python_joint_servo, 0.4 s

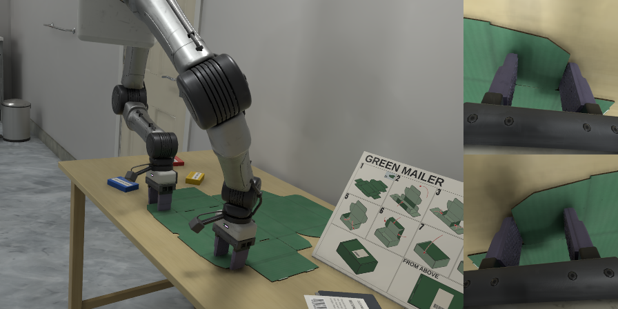R joints 45 51 -107 97 48 -44 33, 306 -299 18, -4 6 -100, -55 83 7, 52. L joints -10 15 -65 102 -3 -80 94, 126 1 16, 3 -6 -100, -47 88 -7, 52. Torso joints 541. Base. Camera 159 -1278 542, 12 96 -27, 99 -9 11
right.servo_j([0.778, 0.897, -1.875, 1.687, 0.843, -0.775, 0.570])
right.gripper.move(0.052)
left.servo_j([-0.169, 0.266, -1.132, 1.779, -0.050, -1.398, 1.644])
left.gripper.move(0.052)
torso.move(0.541)
base.move(0.000, 0.000, 0.000)

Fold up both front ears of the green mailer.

right.servo_j([0.770, 0.958, -1.886, 1.743, 0.874, -0.576, 0.505])
right.gripper.move(0.050)
left.servo_j([-0.219, 0.344, -1.190, 1.861, -0.257, -1.278, 1.732])
left.gripper.move(0.050)
torso.move(0.542)
